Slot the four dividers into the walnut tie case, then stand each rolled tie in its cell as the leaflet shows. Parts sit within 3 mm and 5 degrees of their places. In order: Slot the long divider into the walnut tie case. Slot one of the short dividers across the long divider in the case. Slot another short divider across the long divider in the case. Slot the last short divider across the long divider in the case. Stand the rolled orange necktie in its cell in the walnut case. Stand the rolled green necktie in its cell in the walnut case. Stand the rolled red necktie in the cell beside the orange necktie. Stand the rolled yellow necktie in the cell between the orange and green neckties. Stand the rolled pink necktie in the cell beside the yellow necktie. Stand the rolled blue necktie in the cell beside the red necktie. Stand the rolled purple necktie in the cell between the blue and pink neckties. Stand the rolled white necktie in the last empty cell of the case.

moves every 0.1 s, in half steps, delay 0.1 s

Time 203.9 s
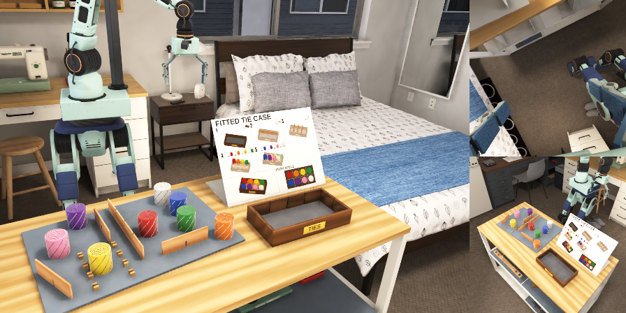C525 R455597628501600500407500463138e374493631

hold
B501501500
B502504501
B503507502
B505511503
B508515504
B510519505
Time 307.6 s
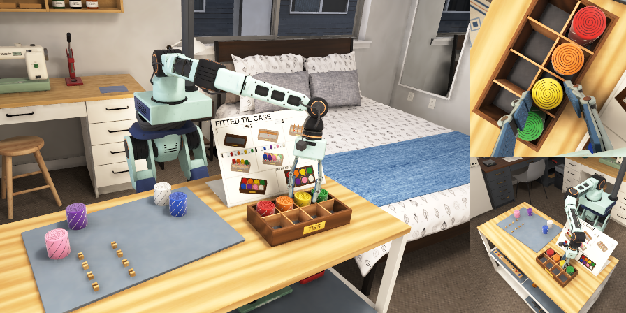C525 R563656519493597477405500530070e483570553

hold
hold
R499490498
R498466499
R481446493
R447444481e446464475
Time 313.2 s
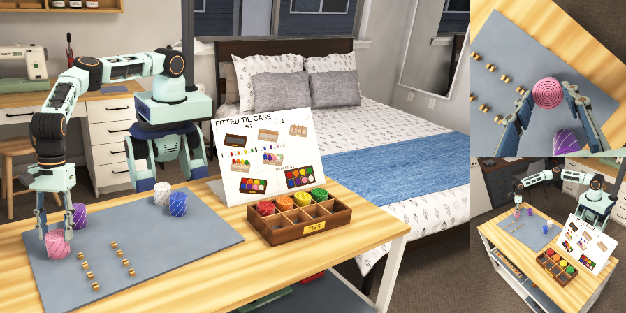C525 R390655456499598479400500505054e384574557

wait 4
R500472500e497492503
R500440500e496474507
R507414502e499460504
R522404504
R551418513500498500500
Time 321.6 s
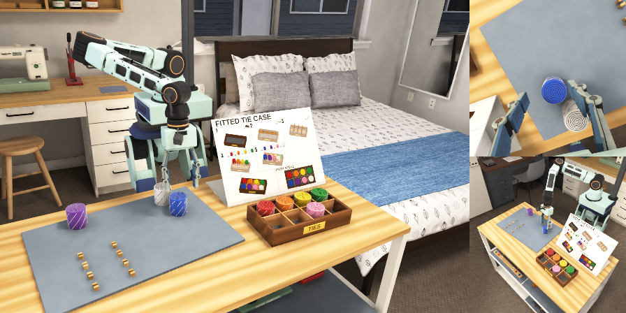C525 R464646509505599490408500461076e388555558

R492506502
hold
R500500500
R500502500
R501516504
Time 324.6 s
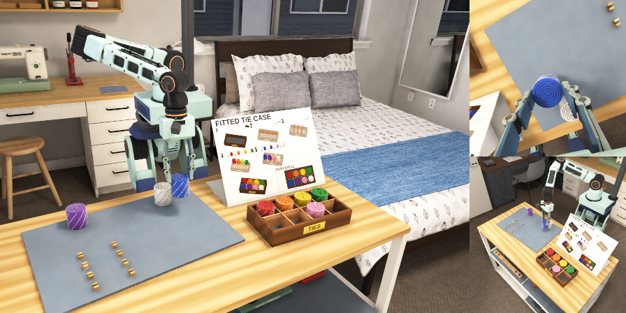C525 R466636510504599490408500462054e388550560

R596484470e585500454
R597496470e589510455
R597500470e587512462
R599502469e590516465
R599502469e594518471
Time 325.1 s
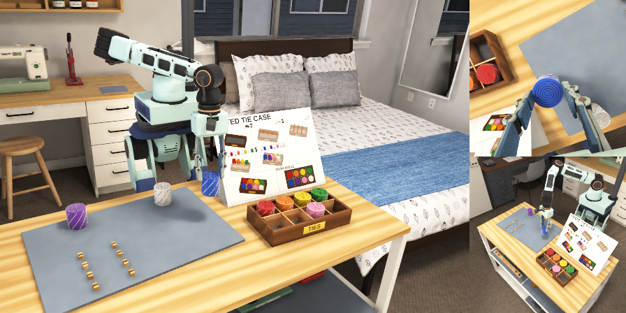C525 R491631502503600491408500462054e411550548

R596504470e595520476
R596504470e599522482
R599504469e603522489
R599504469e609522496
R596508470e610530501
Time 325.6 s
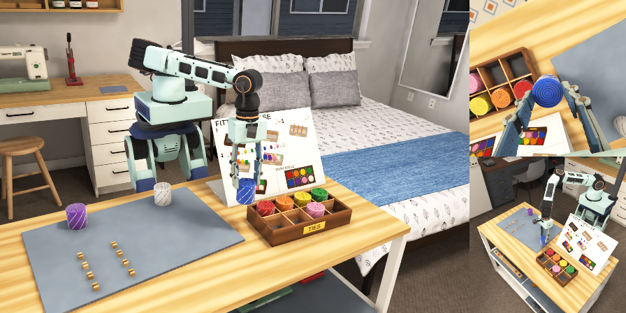C525 R518632494504600492408500462054e438556542

R590512472
R570522477
R547526483
R522518490
hold
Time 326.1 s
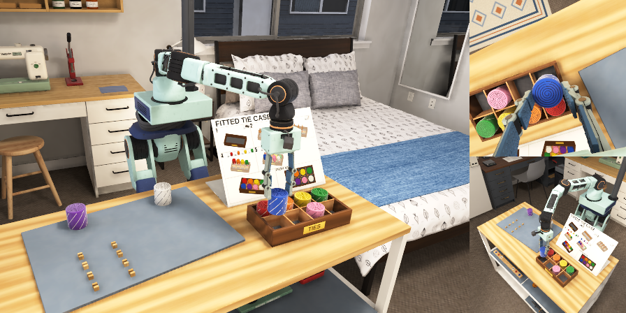C525 R539636488504600491408500462054e465564545

R499498498500500500500
R499498498
hold
R500504500
R500516500
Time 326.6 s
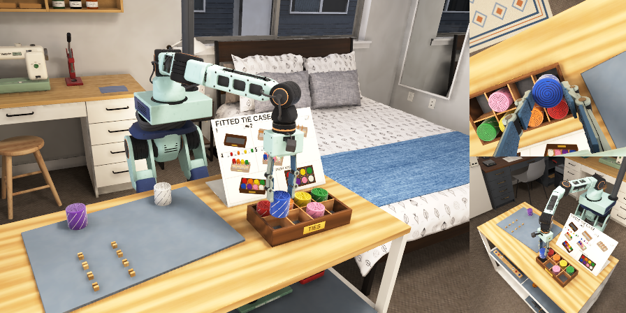C525 R540637487504599491408500462054e466565545

R501532502502500499500
R501546502
R500552500
R500554500
R501550502
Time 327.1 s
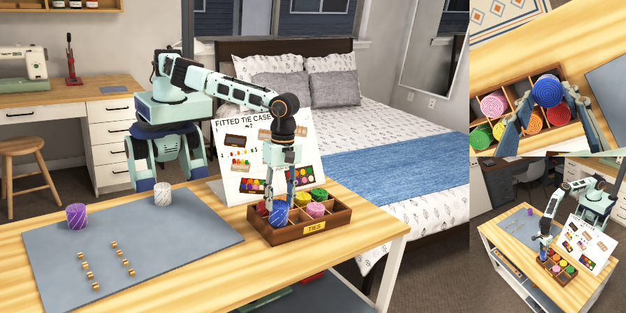C525 R540646487504600492408500462054e466569545

R501540502e501524498
R500526500e499522498
R498514499
hold
hold
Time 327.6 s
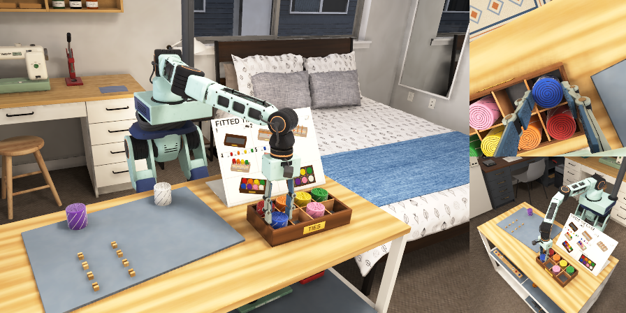C525 R540655487504600492408500462054e467575545

R500500500501500502522
hold
hold
hold
R500500500
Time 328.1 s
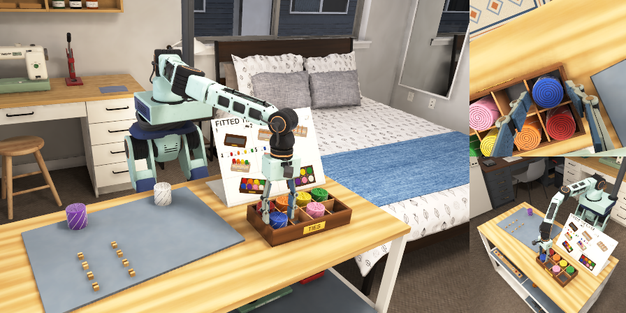C525 R540655487503600492408500462075e467575545

hold
R500496500
R498472499
R487448499
R452444500499498498500
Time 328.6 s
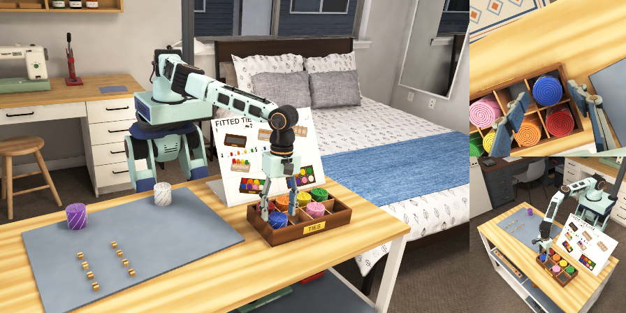C525 R540652487503600491408500462076e467573545

R418454501499496498500
R394472499500492500500e383472482
R388488501502488499500
R388500501502488499500
R385500502502490499500
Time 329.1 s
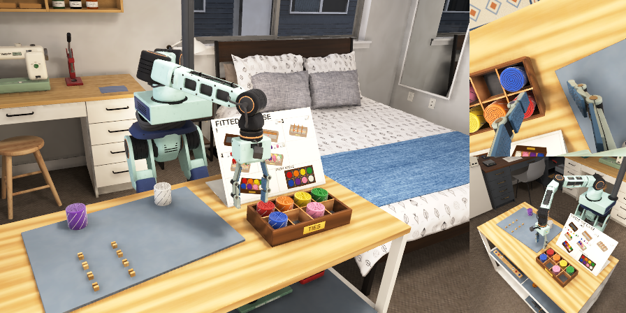C525 R516643487505599491410500455076e441564541

R387500503500490500500e395490512
R388500501500490500500e401498516
R388502501502490499500e405496524
R390502500502492499500e412494528
R388502501501492502500e417496531
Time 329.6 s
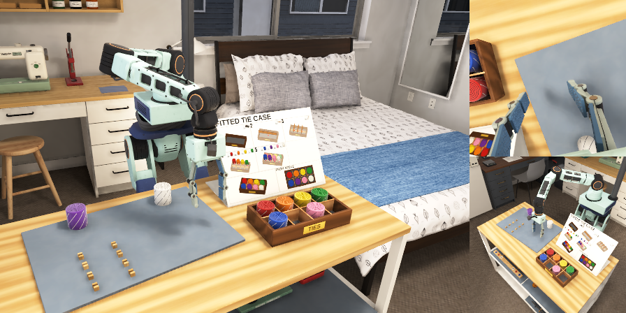C525 R485643488507599490415501447076e412560545

R388500501500490500500e420498534
R388500501500490500500e422496540
R388500501500492500500e425500543
R388502501500492500500e431504543
R387502502500490500500e437502544
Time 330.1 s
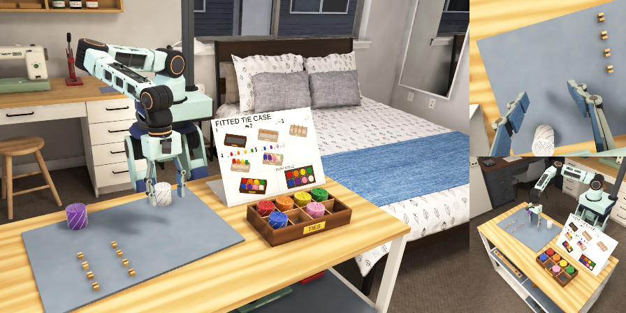C525 R455644488508599490420501440076e390560556

R390500500500490500500e442506545
R390500500501492502500e447510543
R390502500501492502500e452510544
R390502500500490500500e458506542
R387502502500490500500e460506544
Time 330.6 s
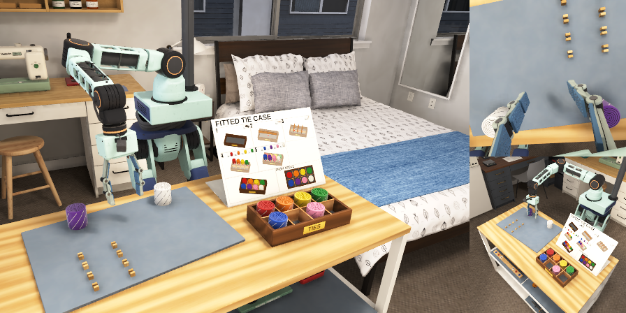C525 R424644488509599491426501433076e374562568

R391502502498490501500e463510541
R390504500498490501500e468516535
R390508500500490500500e475516530
R413518501500494500500e482520519
R440522500
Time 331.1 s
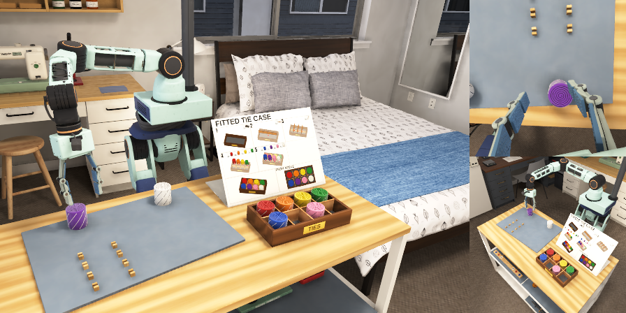C525 R395645488511599491432501426076e364565579

R469516500
hold
hold
hold
R500500500
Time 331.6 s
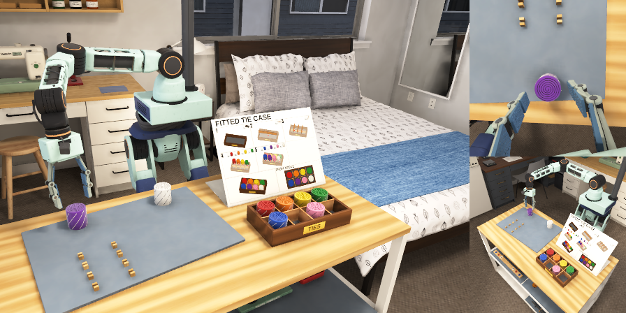C525 R389648489511599491432500426076e363568581

R500502500
R502516499
R502530499
R502536499
R502532499
R500518500
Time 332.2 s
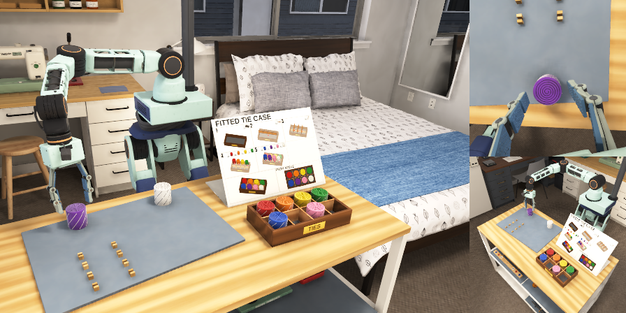C525 R389654489510599491432500426076e363570580

hold
R500500500
R500500500500500500460
R500500500500500500460
R500500500500500500460
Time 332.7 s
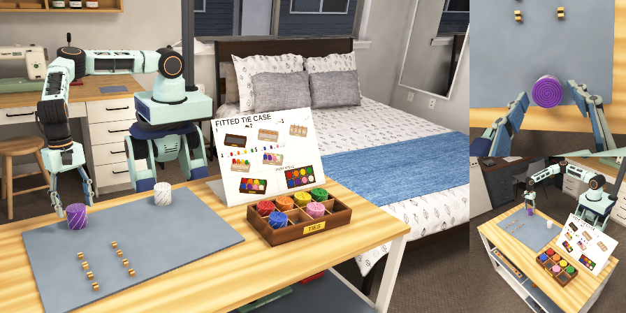C525 R389656488511599491432500426075e363571580

R500500500500500500460
R500500500500500500460
R500500500500500500490
R500500500500500500490
R500500500500500500490
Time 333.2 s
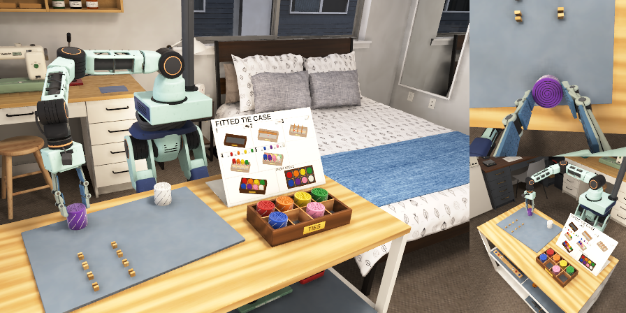C525 R389656488511599491432500426054e363571580

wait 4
R500474500e499494502
R500444500e499478504
R504418501e502460506
R516408500e507452502
R546420500500498500500e513454494
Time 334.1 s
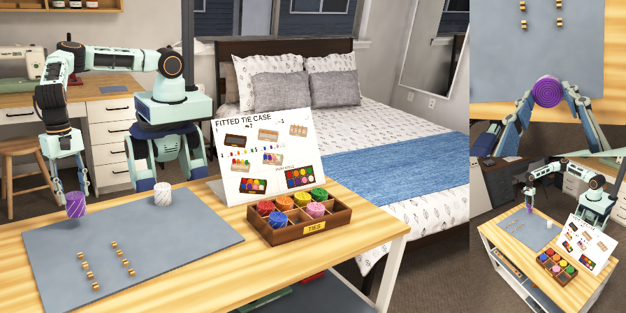C525 R390642489510599490432500426054e363566581

R577440502500496500500e517462487
R596464503500492500500e522476475
R604482503502490499500e526484472
R607496504502490499500e529492467
R607500504500490500500e530496465
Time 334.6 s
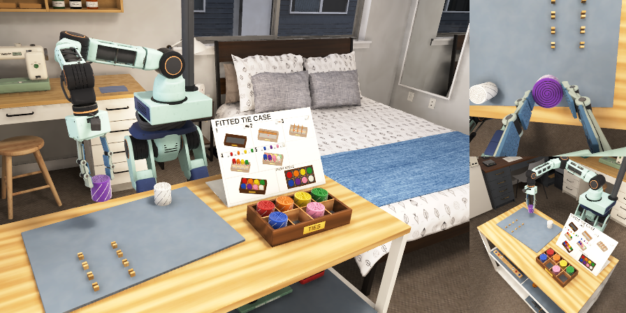C525 R413631489511599491437500422054e368557577

R604500503499492498500e532496465
R604500503499492498500e536496463
R605502505500492500500e543496459
R605500505500492500500e547496458
R605500505499492498500e547498460
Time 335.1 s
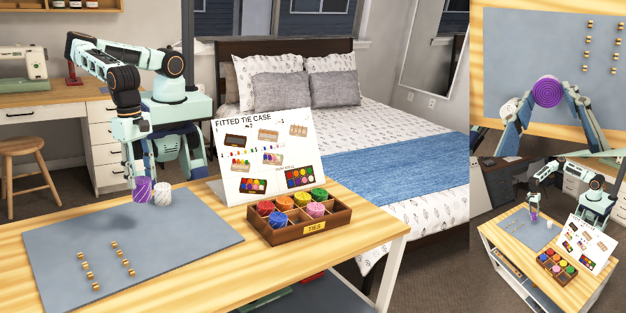C525 R442631490511599492443500418054e378556566

R605502505499492498500e553500459
R605502505500492500500e559502457
R606500502500492500500e565502458
R604500503499492498500e566502461
R602500504499492498500e567502465
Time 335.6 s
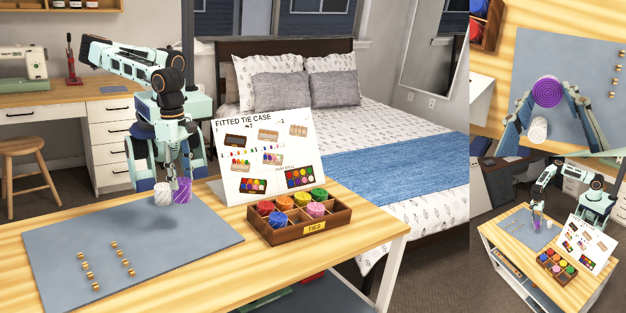C525 R471631492511599493450500414054e394555554

R605500505499492498500e574504466
R605502505500492500500e577506469
R605502505500492500500e580510472
R604500503498492499500e584508475
R606500502498492499500e586508481
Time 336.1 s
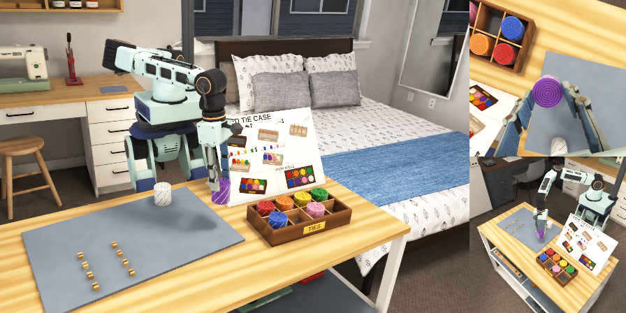C525 R499632493512599495456501410054e415557545

R607502504498492499500e589510484
R607502504500492500500e593512492
R605502505500492500500e598512496
R605500505498492499500e601514500
R604502503498490499500e602518508
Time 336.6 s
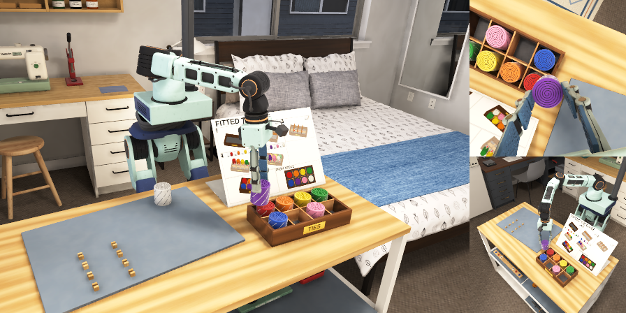C525 R528632494512599496463501407054e441560542

R606506502498490499500e610520516
R600512504498492499500e610520522
R578518504498496499500e587522522
R552524501498498499500
R526518497
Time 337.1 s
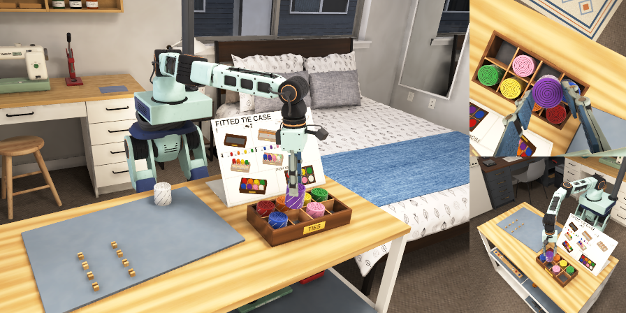C525 R553635495512599497470501405054e470566547

hold
R500498500
hold
R500502500
R500516500
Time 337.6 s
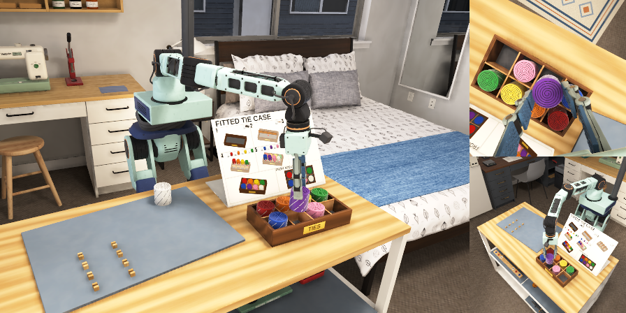C525 R555637495513599496470500405054e473567548

R501534502
R501548502
R500552500
R500554500
R502550499
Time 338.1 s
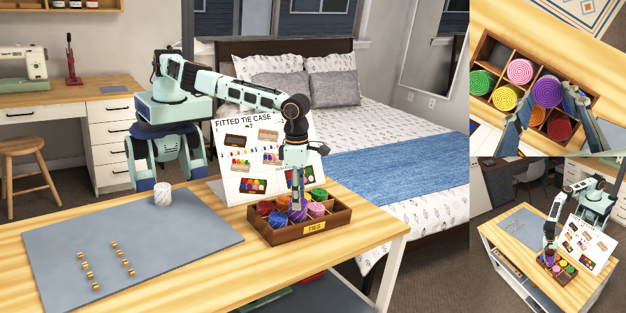C525 R555648495513599496470500405054e473572547

R500542500
R499528498
hold
R500504500
hold
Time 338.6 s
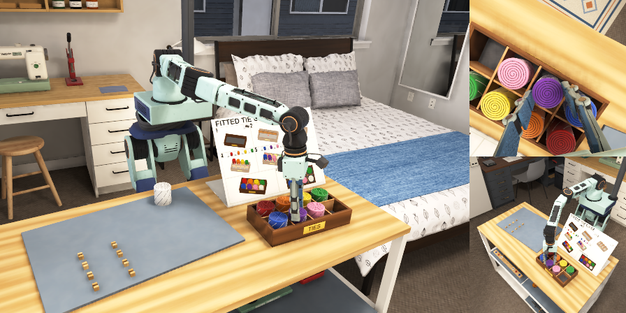C525 R555656495513599496470500405054e474576547

hold
R500500500501500502522
hold
hold
hold
hold
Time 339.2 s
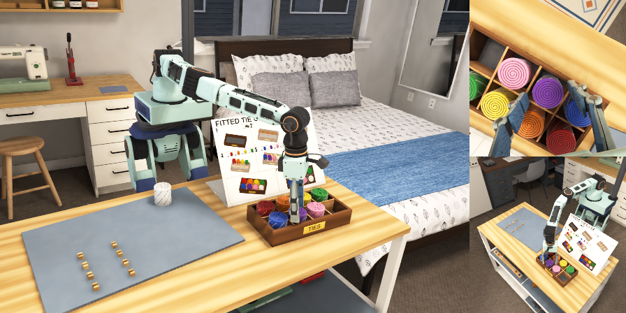C525 R555656495512599496470500405076e475576548

hold
R498486499e491500498
R496458499
R474444503499500498500
R439446510
R405462515499500498500
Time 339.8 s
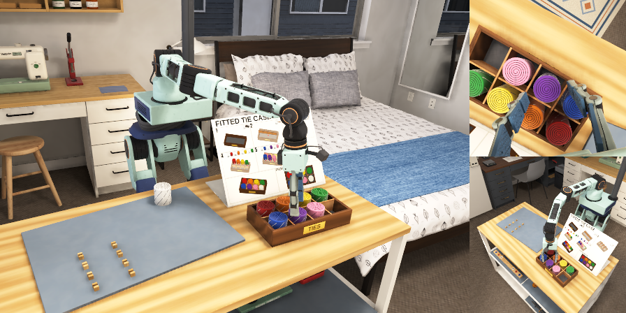C525 R553648495513599496470500405076e470572546

R393480518501500496500e361472475
R387494520501500496500e360484486
R389500518501500496500e371488497
R391500519501500496500e376486509
R390502521e384492515
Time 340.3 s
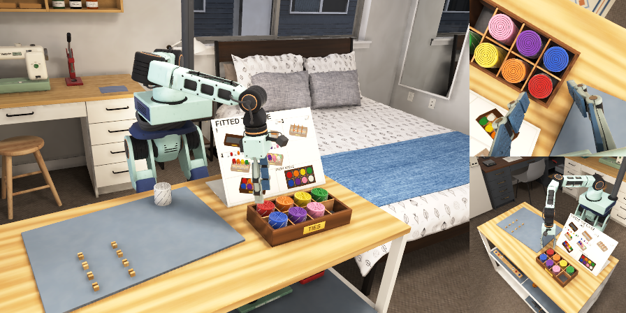C525 R525643500516598494470499405076e434564541

R388502524501500498500
R391504525501500496500
R392502529501500496500
R394500531501500498500e395498547
R393502533501500498500e400504552
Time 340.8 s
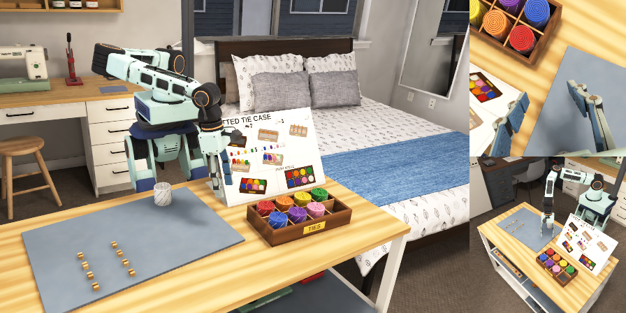C525 R496644506521598493470499405076e403560549

R396502536501500498500e401498562
R397502540501500498500e405498569
R395502543501500498500e409502576
R397504542501498496500e415504583
R400506544501498496500e419508590
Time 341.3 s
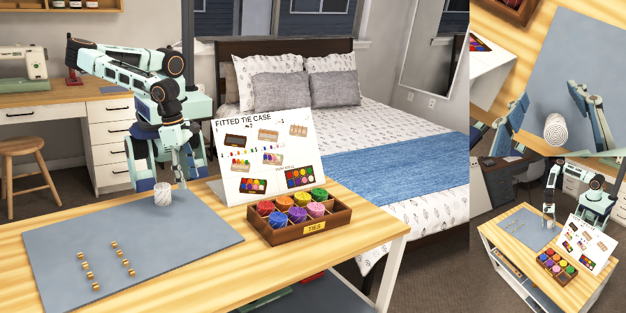C525 R467644516524597492469499405076e376561567

R413512538499500498500e438508579
R435520528e456512559
R459520517502500499500e476510535
R483510507e491506513
hold
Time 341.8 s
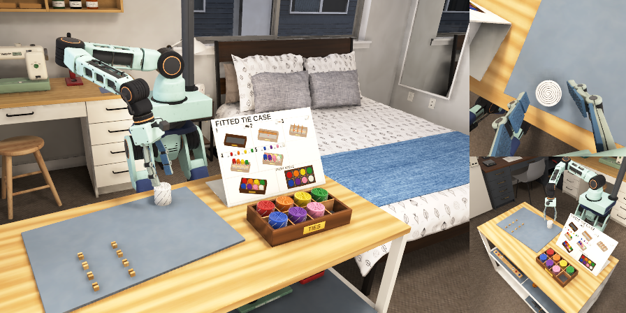C525 R446647525527596491470500405076e360563586

R500500500501500502500
hold
R500508500
R501524502
R501534502
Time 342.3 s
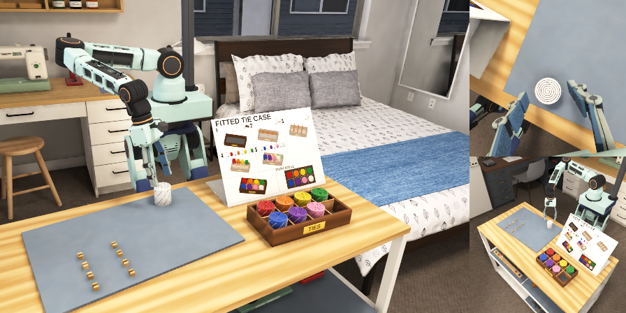C525 R446648525526596492470500405076e360564585

R500534500
R500526500
hold
hold
hold
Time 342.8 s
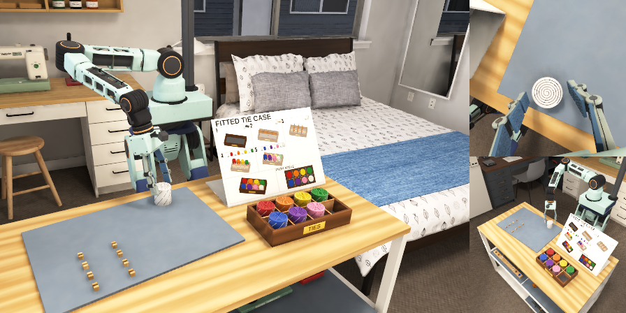C525 R446655526526596492470500405076e360566584

R500500500500500500460
R500500500500500500460
R500500500500500500460
R502500499500500500460
R500500500500500500460
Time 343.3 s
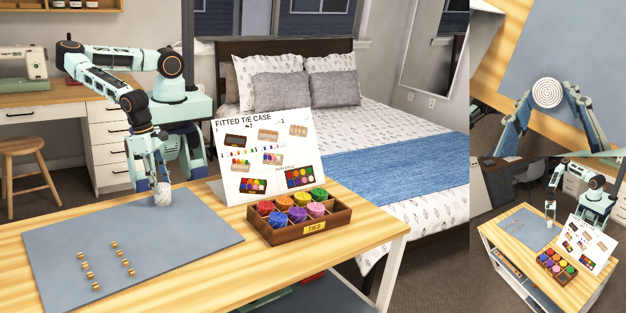C525 R446655526526596492470500405055e360566584

R500500500500500500490
R500500500500500500490
R500500500500500500490
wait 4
R500474500e499492504
R502444499e498478509
R504418499e504460507
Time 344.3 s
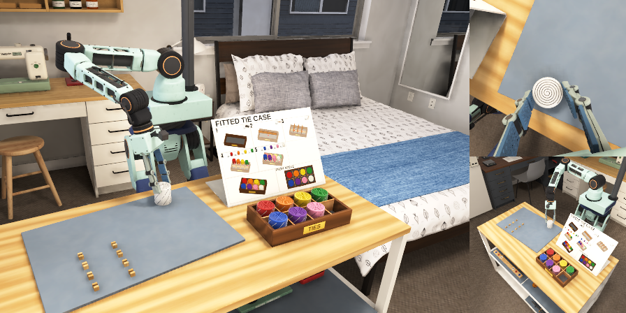C525 R446653525526596492470500405054e360566585

R513410494e510454499
R541420485e528460472
R570440475e545470444
R591466467e559478428
R596482466e567488424
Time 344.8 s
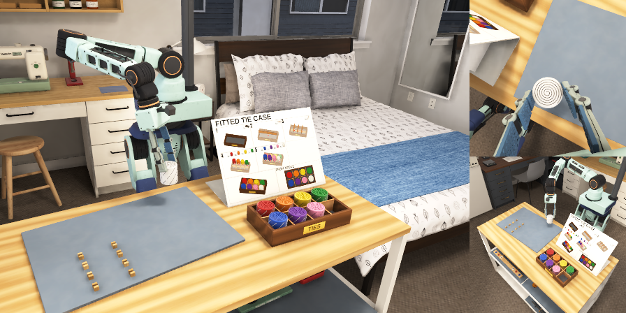C525 R454633523526596492470500405054e366555580

R601494467e571496425
R601500469e574498430
R600502473e578502436
R601502477e578500444
R601502481e582500449
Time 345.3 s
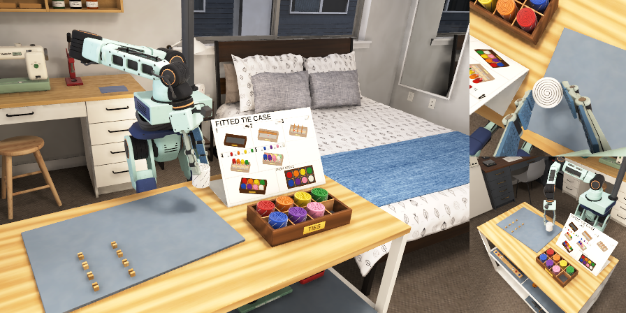C525 R482631514526596492470500405054e386554560

R604500485e585504452
R603502489e584506459
R604502493e590504463
R602502495e589504470
R602500495e591506476
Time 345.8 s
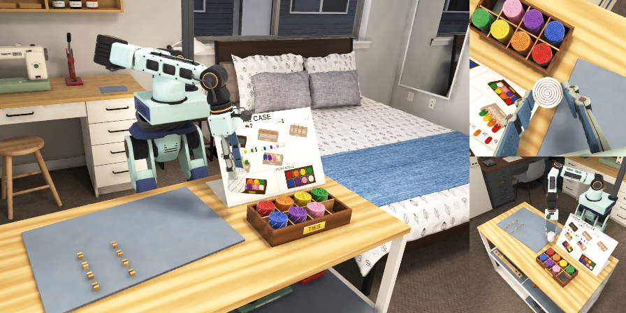C525 R510631510526596492470500405054e410554547

R605502497e594506481
R605502499e595512485
R606500502e597512491
R602502504e596512497
R604502503e596516503
